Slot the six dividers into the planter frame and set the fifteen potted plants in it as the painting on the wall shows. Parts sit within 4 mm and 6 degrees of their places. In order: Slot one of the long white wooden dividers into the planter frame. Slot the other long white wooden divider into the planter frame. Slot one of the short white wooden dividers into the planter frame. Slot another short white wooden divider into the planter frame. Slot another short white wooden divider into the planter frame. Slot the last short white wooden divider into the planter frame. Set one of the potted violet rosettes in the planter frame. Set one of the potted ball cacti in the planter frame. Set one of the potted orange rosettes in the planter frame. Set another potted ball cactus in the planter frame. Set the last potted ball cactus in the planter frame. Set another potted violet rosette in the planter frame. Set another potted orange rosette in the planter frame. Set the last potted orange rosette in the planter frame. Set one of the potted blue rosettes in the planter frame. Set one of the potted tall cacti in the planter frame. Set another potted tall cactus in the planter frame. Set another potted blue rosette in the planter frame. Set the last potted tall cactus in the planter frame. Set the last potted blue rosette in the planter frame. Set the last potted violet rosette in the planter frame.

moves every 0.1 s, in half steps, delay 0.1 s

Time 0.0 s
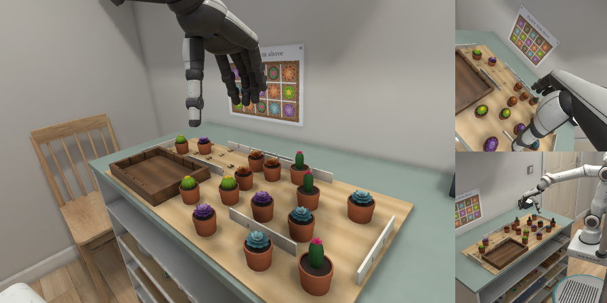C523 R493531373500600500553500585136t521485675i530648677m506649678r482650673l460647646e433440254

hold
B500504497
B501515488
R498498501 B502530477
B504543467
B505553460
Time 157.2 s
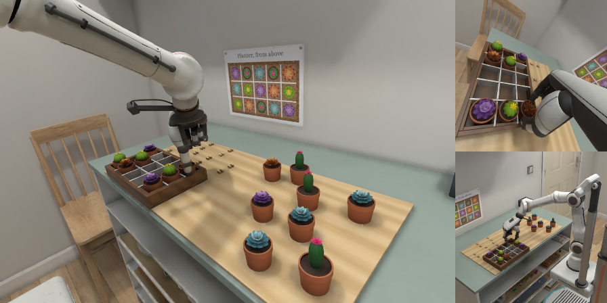C523 R462580413500600499477501597029t522532676i521600678m509564592r485559582l469559574e417475307

R499498498t500497500i500502500
R501494497t500496500i500503500
R513478495502502499500t500490500i500509500m500499505r500499503l501498503
R529462492502504499500t500490501i500510500m500499508l500498505
R560458490500508500500m500500508r500499508l500500505
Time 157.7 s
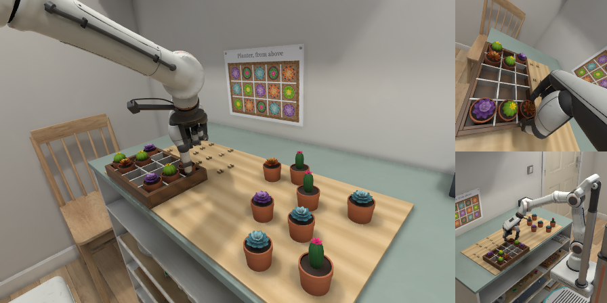C523 R463578413500600500477500597037t522527676i521606678m509563593r486559583l469558575e416475306

R587464487498510501500i500503500m500499507r500499506l500500504
R602472484500512500500t500499500m500499505r500499506
R606478483500514500500i500501500m500499504r500500503l501500502
R609484484500514500500r500500503l501500502
R611488484499514498500
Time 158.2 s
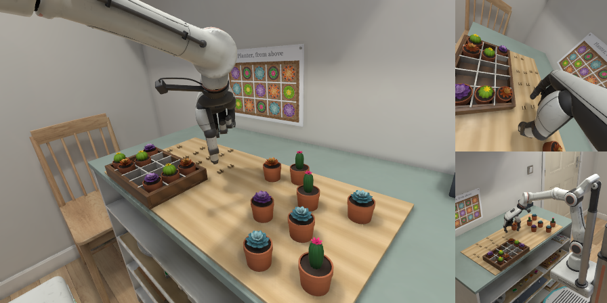C523 R485569410500600500487500599047t521519677i521613678m509562604r486557592l469557582e423476309

R611492484499514498500l500499501
R608496482499514498500l500499501
R596504484499512498500
R578510488501510497500l501499501
R556516491501508497500
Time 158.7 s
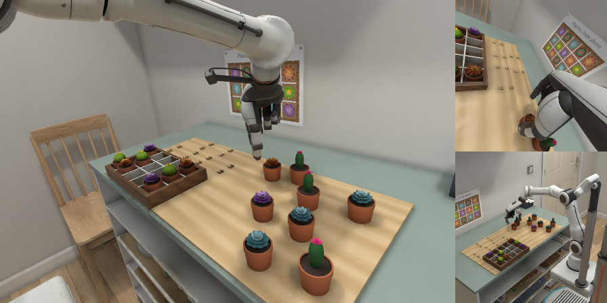C523 R514568406499600499499501600047t521519677i521613678m509561605r486557594l469556584e437482315

R532520495
R514514497
hold
hold
hold
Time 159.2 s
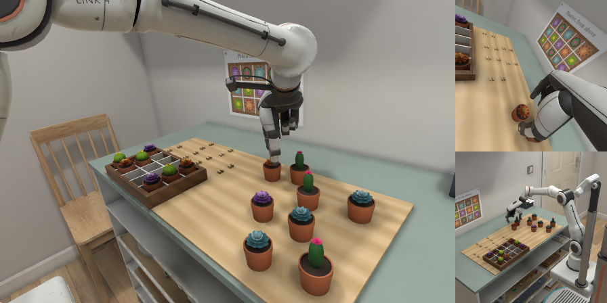C523 R523572405500600500503500600047t521519677i521614678m509561605r486557594l470555584e443485317

R496520499499502498500t500503500i500497500
R496540499t500506500i500495500
R497548499i500495500
R499536498t500505500i500495500
R499520498t500504500i500495500
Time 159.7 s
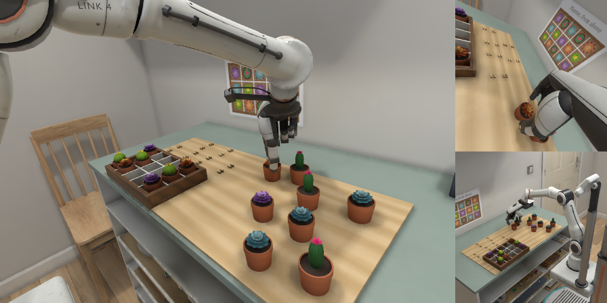C523 R522579405500600499504501600040t522524677i521609678m509561605r486557594l470555584e443485317

Rt500504500i500495500
Rt500505500i500495500
Rt500505500i500495500
Rt500505500i500495500
Rt500505500i500495500
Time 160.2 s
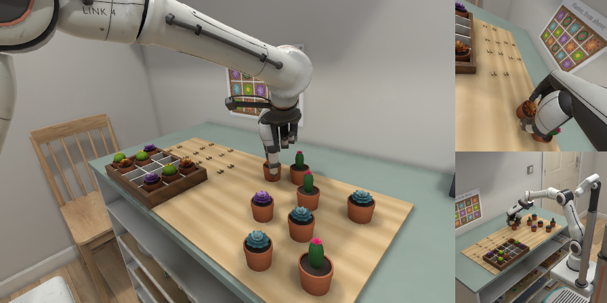C523 R522582405501600499503501600029t521531677i521601678m509561605r486557594l470555584e444486318

Rt500502499i500497499r500500499
Rt501506499i501494499m500500496r500501496l500501497
Rm500499495r500500496l501501496
Rt500507499i500494499m500500495r500500496
Rm500500495r500500496l501501497
R497494499i500493499m500500495r500500496l501501497
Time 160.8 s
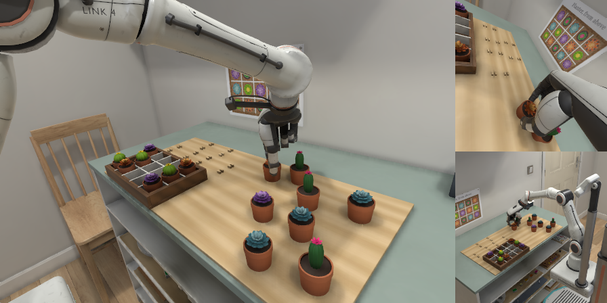C523 R522582405501600499504501600027t521533677i521600678m509561600r486557589l470556580e444486318

R495476498500502500500m500500496r500501496l500501497
R485454499500504500500m500500496r500501496l500501497
R459442503500510500500
R432442506500518500500m500501498r500501497l500501497
R412448509500524500500
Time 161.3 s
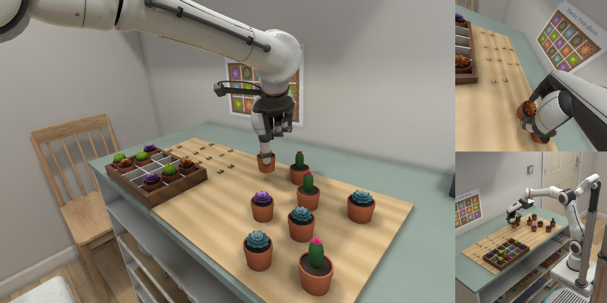C523 R517573405500600500509500600027t521533677i521600678m509561593r486558584l469558576e439483315

R401454508500526500500m500502499r499502498
R398462509500526500500
R399466509500526500500
R399468509500528500500
R398468509500528500500
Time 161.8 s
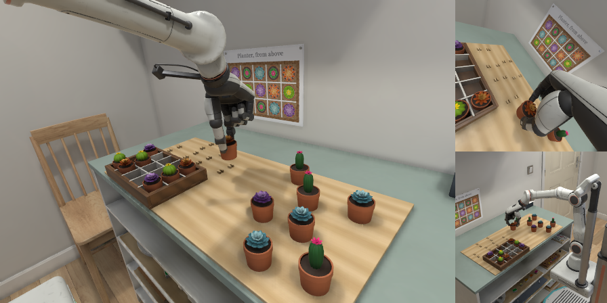C523 R490563408501600500534500594028t521533677i521600678m509564592r485560581l469559574e416475303

R399472509501528502500
R402478510499528503500
R400484511499528503500
R402490510501526502500
R399502509501526502500
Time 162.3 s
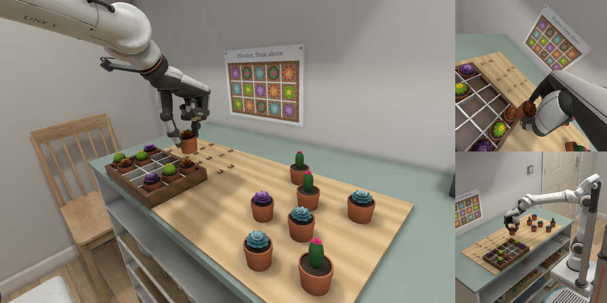C523 R463557411501600500557499582028t521533677i521600678m509564592r485560581l469559574e404473290

R403516508499528503500
R422534507499522503500
R447548505499514503500
R470550504499508503500
R485544501
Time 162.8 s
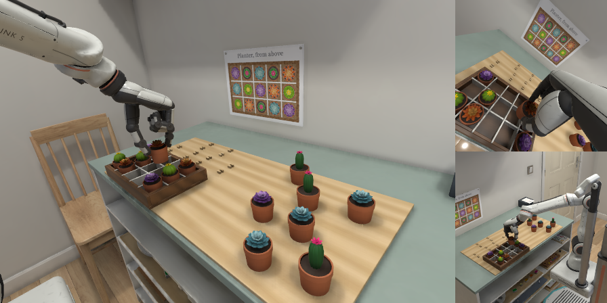C523 R442565413501600500572499570028t521533677i521600678m509564592r485560581l469559574e405473287

R497524499501502502500
R501508497
hold
hold
hold
hold
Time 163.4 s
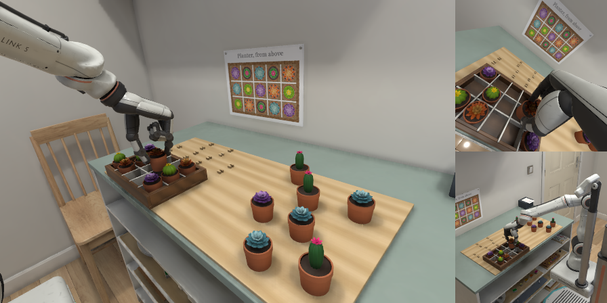C523 R441570413500600500573500569028t521533677i521600678m509564592r485560581l469559574e405473290

hold
R501498497
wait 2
R502512499
R502526499
R501538497
R501538497
R501532497
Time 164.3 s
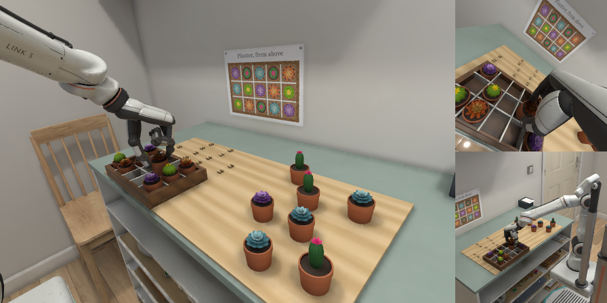C523 R442575413500600500573500569028t521533677i521600678m509564592r485560581l469559574e406473291

R501520497
R501510497
hold
hold
R499500498t500505499i501495499
R499502498t500502500i500498500
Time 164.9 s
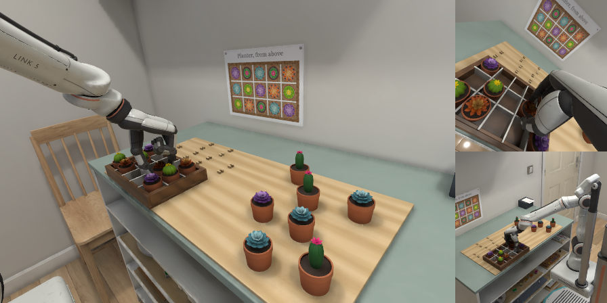C523 R442580413500600500573500569028t521532677i521599678m509564592r485560581l469559574e406473294

R501500497t500499500i500501500
Rt500498500i500501500
R501496497t500498500i500502500
R501492497t500498500i500502500
R505474496500498500500t500495500i500506500m500499502r500499502l500499502
R513458489500496500500t500490500i500510500m500499507l501497504
R531448475500492500500t500491500i500510500m500499510r501496505l500499503
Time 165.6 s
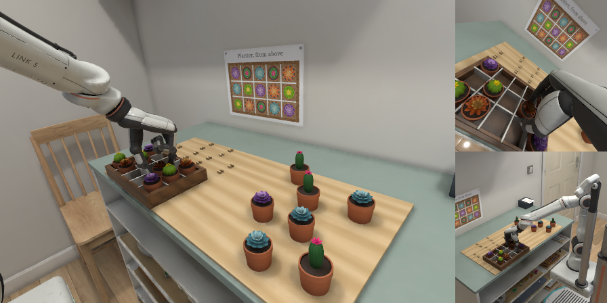C523 R442578413500600500572500569034t521529677i521604678m509563592r486559582l469559574e406473292

R551448457500486500500m500500508r500499508l501497505
R564456446500482500500m499500506r500500507
R569468441500480500500r500501505l501498504
R569478436500480500500r500500503
R567486435499480498500m500500501r500500502l501500502
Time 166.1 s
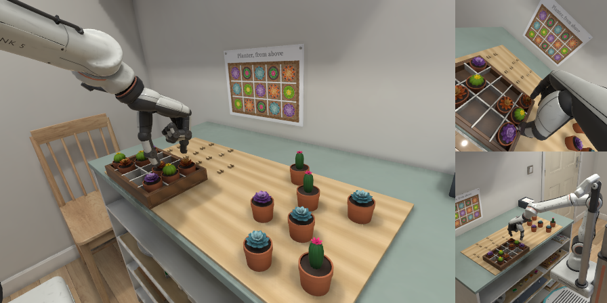C523 R456566402500600500562500578047t521520677i521614678m509562604r486557591l470554581e401474281

R562492434497480499500l501501502
R560496433497480499500
R559496431500480500500l500501501
R560498429500480500500
R559498425497480499500
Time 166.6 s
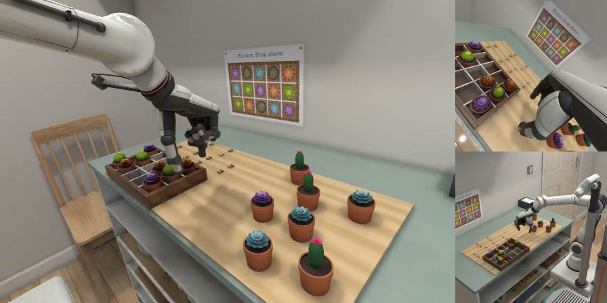C523 R472564384500600501547500588047t521519677i521614678m509562605r486557593l470555584e393475279

R558500421497478499500
R556498417497478499500
R558500415497478499500
R553504414498478501500
R552506411496478501500
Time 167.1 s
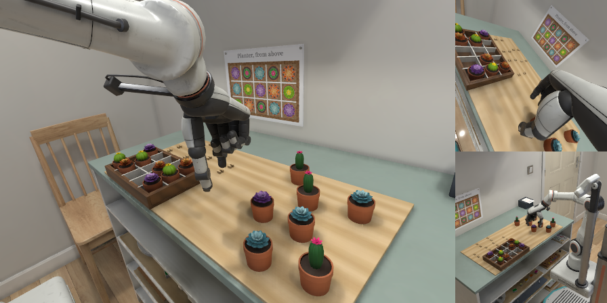C523 R488563363500600501529499596047t521519677i521614678m509562605r486557593l470555584e393475287

R549508409496478499500
R547512408496478499500
R541518414496480501500
R533526423494484502500
R525530443494488502500
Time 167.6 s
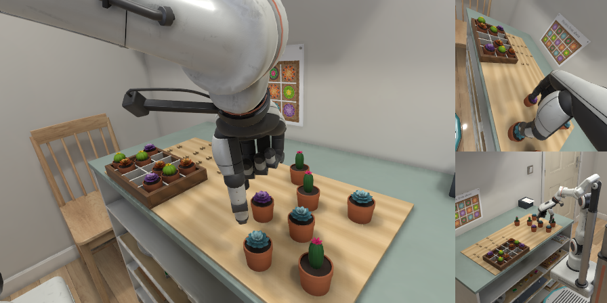C523 R501566339501600502510498600047t521519677i521614678m509562605r486557593l470555584e404473293

R514532466496492501500
R505526484
R500512494496498501500
hold
hold
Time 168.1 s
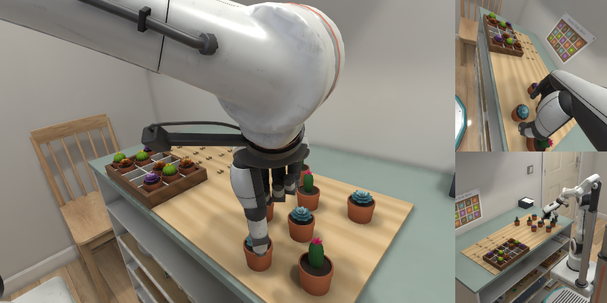C523 R505572330500600500504500600047t521519677i521614678m509562605r486557593l470555584e412473293

hold
hold
hold
R498500501
hold
hold
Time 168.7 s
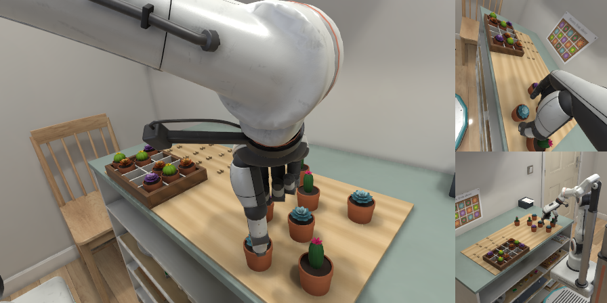C523 R504572331500600499503501600047t521519677i521614678m509562605r486557593l470555584e412473293

R499504498t501501500i501499500
R499522498t501505500i501495500
R497540499i500495500
R498546501t500505500i500495500
R500538500501500497500t500504500i500494500
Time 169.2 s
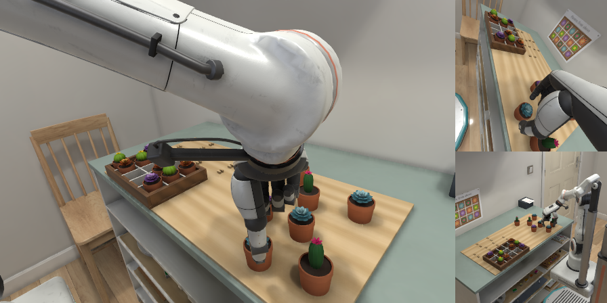C523 R504578331499600499503501600041t522524677i521609678m509562605r486557593l470555584e413474293

R500522500t500504500i500494500
Rt500504500i500494500
Rt500505500i500494500
Rt500505500i500494500
Rt500505500i500493500
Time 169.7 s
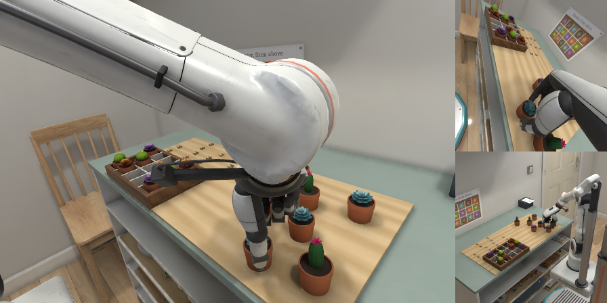C523 R504582331500600500503500600030t522530677i522601679m509562605r486557593l470555584e415474293

Rt500500499i500499500
Rt500503499i500494498m500500499r500500499
Rt500507499i500492498m500500495r500500496l500501497
Rl501501496
Ri500494499m500500495r500500496
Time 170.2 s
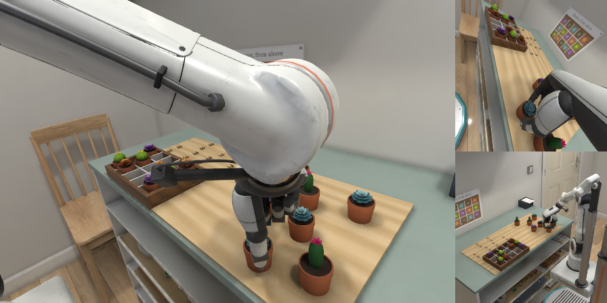C523 R504582331500600500503500600028t521531677i522598678m509562602r486557591l470556582e415474293

Rm500500496r500500496l501501497
R498496501m500500496r500500496l500501497
R497478503m500500496r500501496l500501497
R491456511m500500496r500501496l500501497
R477448537
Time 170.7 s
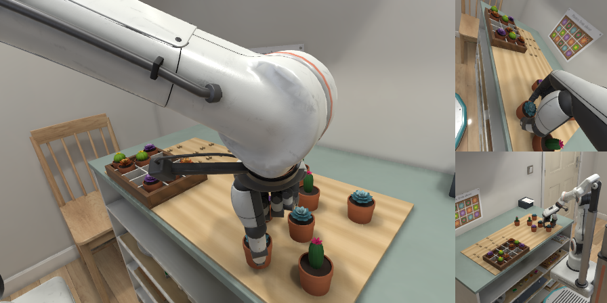C523 R504579331500600500503500600028t521531677i521599678m509562595r486558585l470558577e414474293

R461450564i501494499m500501497r499501498l500501498
R449458579
R445466580r499502498
R441474581
R439476582
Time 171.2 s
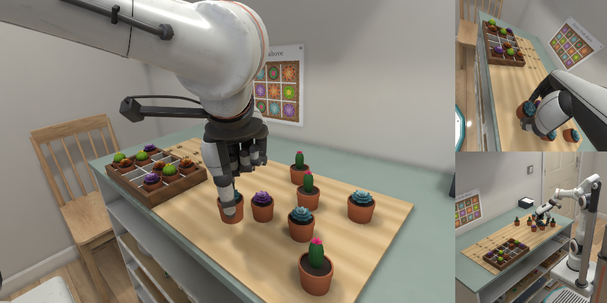C523 R492568349501600499503501600028t521531677i521599678m509563591r485560582l469559574e402473292

R437478581
R433480578
R430482574
R430484573
R428484569
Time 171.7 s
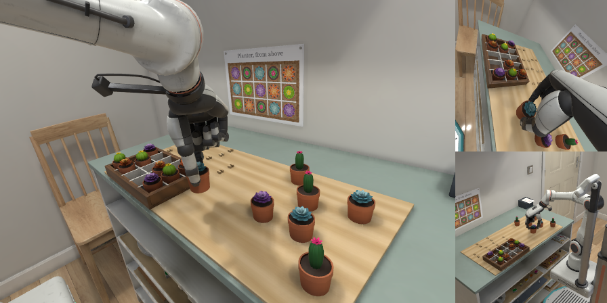C523 R475563371501600498503501600028t521531677i521599678m509563591r485560581l469559574e394474286

R428484567
R423484566
R422486562
R419490561
R420496557
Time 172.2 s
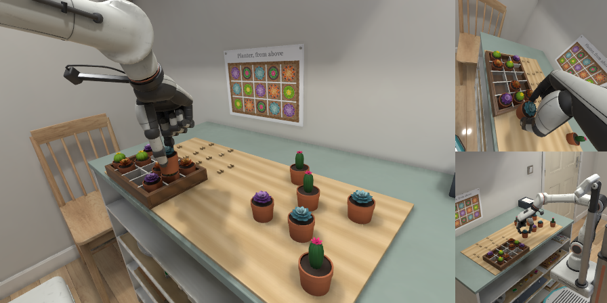C523 R455559388501600499503501600028t521531677i521599678m509563591r485560581l469559574e393475278

R417504556
R418514551
R431530540
R449540530
R470544517
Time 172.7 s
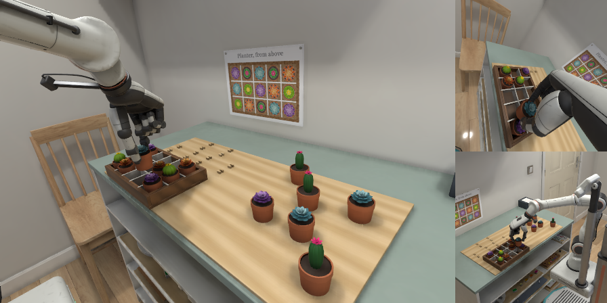C523 R434563402501600499503501600028t521531677i521599678m509563591r485560581l469559574e398475276

R485538507
R496522501
hold
hold
hold
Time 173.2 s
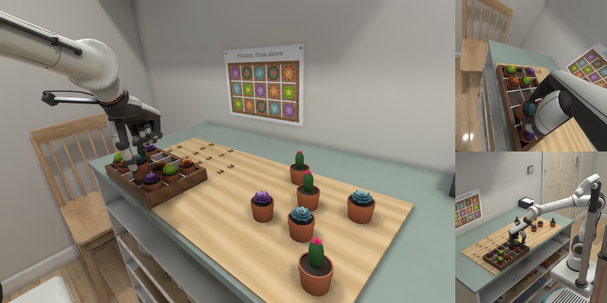C523 R431570404501600500503500600028t521532677i521599678m509563591r485560581l469559574e400475278

hold
hold
R504498499
hold
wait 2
R499512498
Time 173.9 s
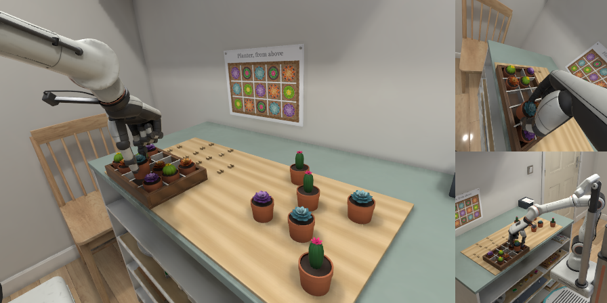C523 R432570404501600500503500600028t521532677i521599678m509563591r485560581l469559574e400475278

R497526499
R499538498
R501538497
R502532499
R500520500
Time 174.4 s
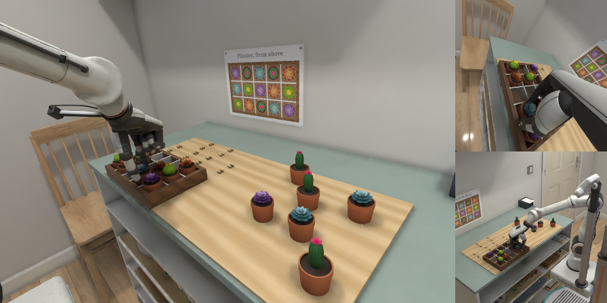C523 R431578404501600500503500600028t521532677i521599678m509563591r485560581l469559574e401474281

R499510498
hold
R501502497
hold
hold
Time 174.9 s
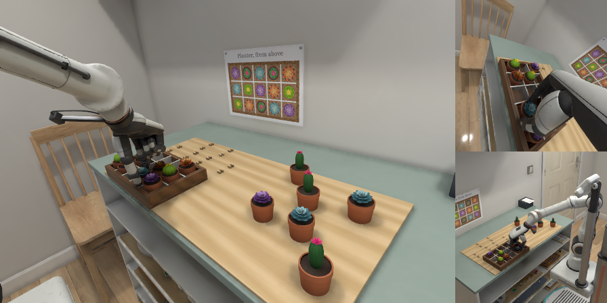C523 R431580404501600500503500600028t521531677i521599678m509563591r485560581l469559574e402474282

R501504497t500504499i501497499
Rt500501500i500499500
Rt500499500i500501500
R499502498t500498500i500502500
R499500498t500497500i500502500
R501494497t500496500i500503500
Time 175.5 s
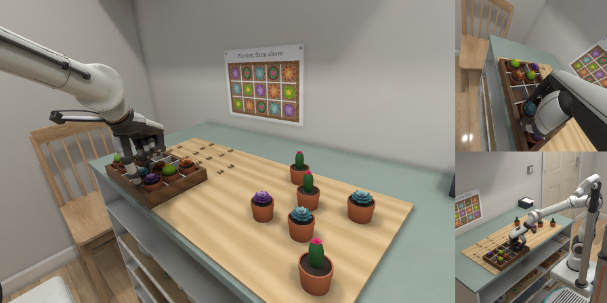C523 R431580404501600500503500600030t521530677i522601678m509563591r485560581l469559574e402474282

R505478496t501491500i500509500m500499505r500499502l500498503
R512458498501504502500t500488500i500513500m500499508l501497504
R533440497501510502500t500490500i500512500m500500509r500498509l500499503
R556434496499514504500m500500508l500500502
R580440494500520506500r500500505l501500502
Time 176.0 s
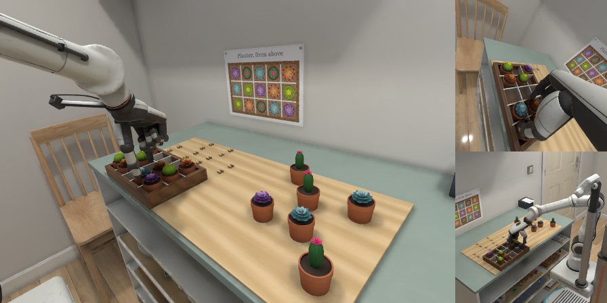C523 R436570403500600501508499600050t521517677i521615678m509562601r486558588l469557578e400475279

R595454493500526506500m500500503r500500503l501500502
R605470492500528506500r500500503l501500502
R607480491500528506500m500500501l500500502
R607488491499530504500l500500502
R607492491501530504500l500500502
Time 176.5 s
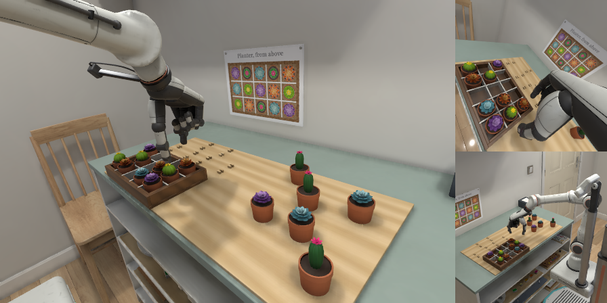C523 R462560402492600502531500595052t521516677i521616678m509562605r486558593l469557581e401474285

R609496492503530503500l501500502
R609498490503530503500
R607500491503530503500l501499501
R607500491503530503500l500499501
R609500490503530503500
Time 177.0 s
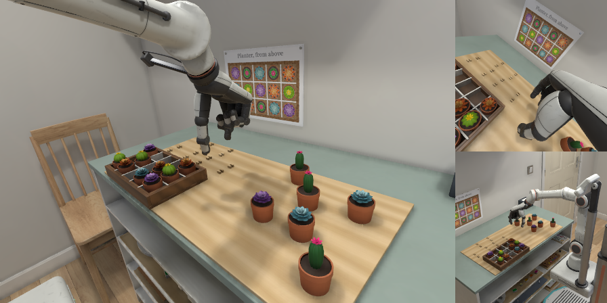C523 R491559400488599508556501583052t521516677i521616678m509562605r486558594l470556584e409473295

R606500489505530502500
R606502489505530502500
R606504489505530502500
R603506492507530502500
R601508491507528502500
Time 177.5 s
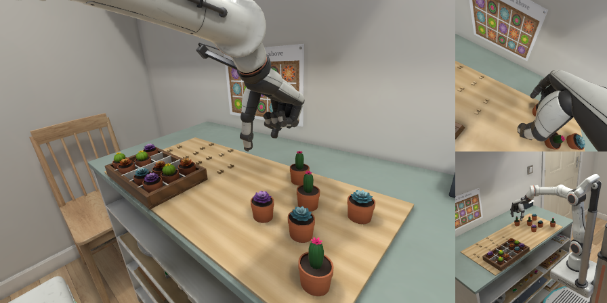C523 R519560398486598515577501564052t521516677i521616678m509562605r486558594l469555584e422476304

R590512491504526501500
R576516493504522499500
R551520495504516499500
R530522496504510499500
R514514497
